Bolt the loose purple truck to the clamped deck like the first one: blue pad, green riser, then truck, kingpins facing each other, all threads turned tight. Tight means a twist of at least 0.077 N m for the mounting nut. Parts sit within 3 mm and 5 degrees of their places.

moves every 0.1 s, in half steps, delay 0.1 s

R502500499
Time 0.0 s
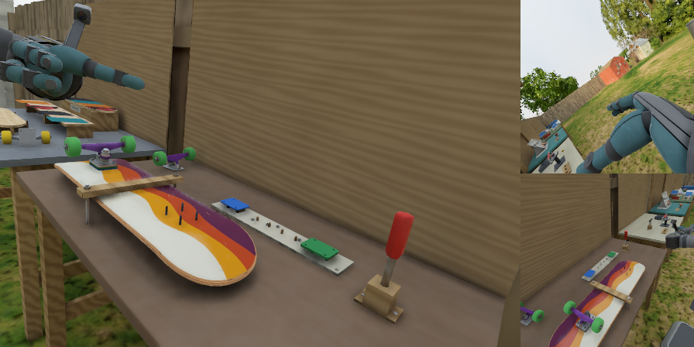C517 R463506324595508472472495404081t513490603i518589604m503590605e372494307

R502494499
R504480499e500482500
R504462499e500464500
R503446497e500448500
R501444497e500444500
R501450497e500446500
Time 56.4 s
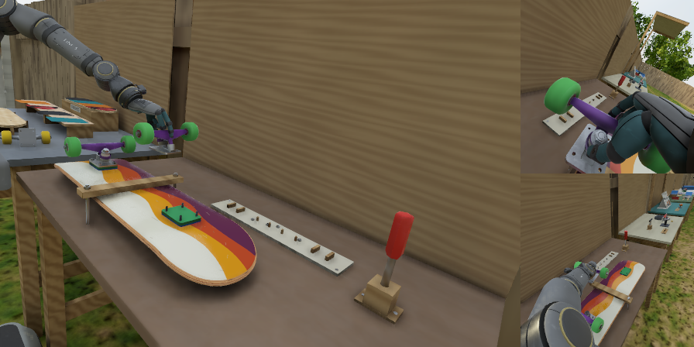C517 R438545461542589516579473444027t512511604i512566605m505537553e325480473

R551508372500508500500
R551514372499508498500
R551516372499508498500
R550520370500508500500
R550522370500508500500
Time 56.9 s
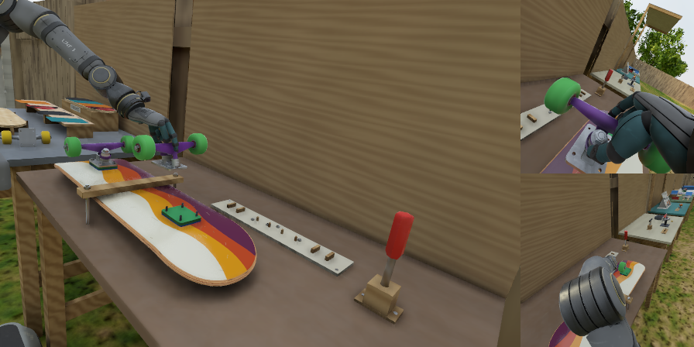C517 R449548434543589514575473440027t512511604i512566605m505537553e339480458

R548522371500508500500
R546522376499508498500
R541520393499508498500
R533516412
R519508445
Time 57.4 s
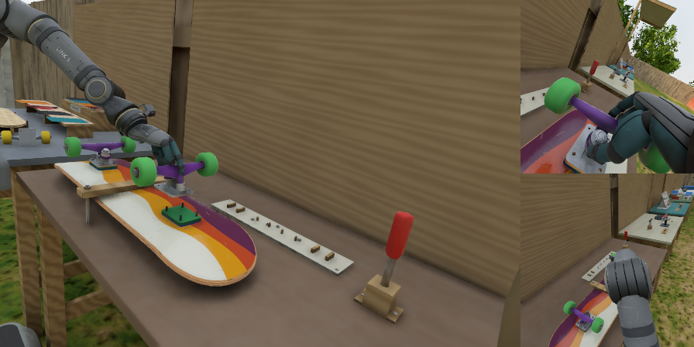C517 R459554408543589511572473436027t512511604i512566605m505537553e352485439

hold
hold
hold
R501496502
hold
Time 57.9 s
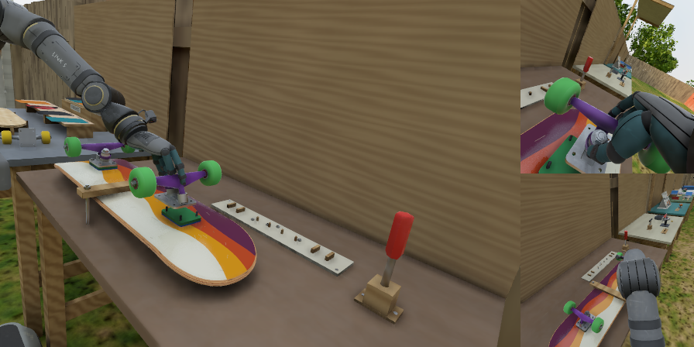C517 R462555401544589511571473435027t512511604i512566605m505537553e354488434

hold
R505504515500502500500
R511512530500504500500
R512520536499504498500
R511520530
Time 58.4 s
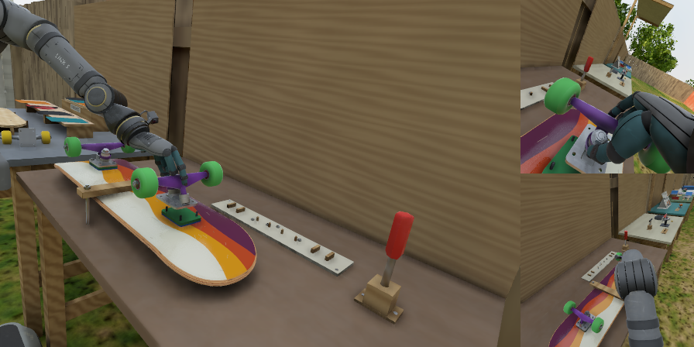C517 R463556403544589510571473434027t512511604i512566605m505537553e355489436

R506518517499502498500
R503516508
hold
hold
hold
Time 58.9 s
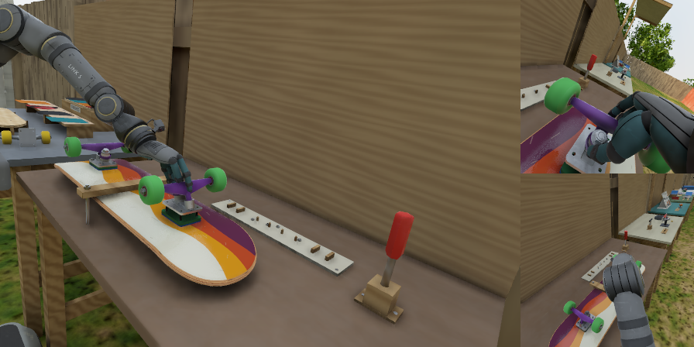C517 R465561407544589510569473433027t512511604i512566605m505537553e358492441

R498496501
hold
hold
hold
hold
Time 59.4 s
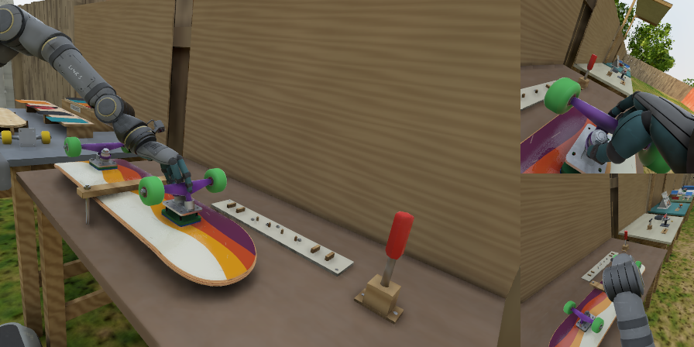C517 R465561407544589510569473433027t512511604i512566605m505537553e358492441

R499496503
hold
hold
R498496501
hold
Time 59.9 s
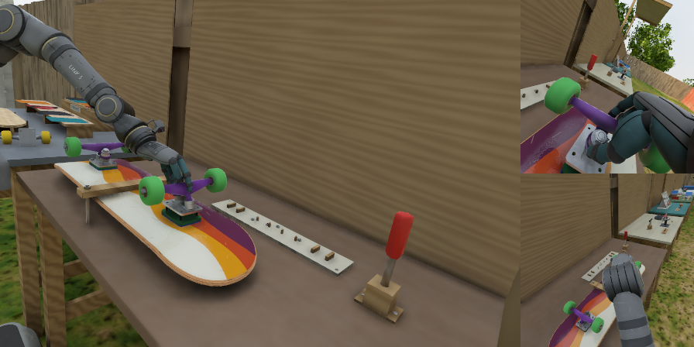C517 R465561407544589510569473433027t512511604i512566605m505537553e358492441

hold
R497498499
R497500499
R497504499
R498508501
